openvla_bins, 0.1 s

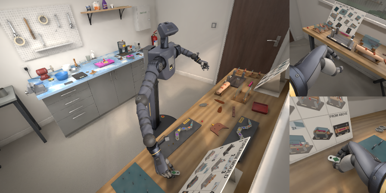R 160 428 784, 66 64 39, -6 56 -82, 11, tips 15 27 124, 15 63 125, 6 44 74, -10 40 66, -21 39 60. L 712 -316 1630, 3 95 -31, -100 6 7, 15, tips 15 -26 124, 15 -68 126, 7 -43 74, -10 -40 66, -21 -39 60. Base. Camera 824, -9 -82 -56

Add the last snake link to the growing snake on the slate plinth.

128 128 128 128 128 128 0 128 131 127 128 125 127 128 128 127 128 128 127 128 128 127 128 128 128 128 128 128 40 128 128 128 128 128 128 128 128 128 128 128 128 128 128 128 128 128 128
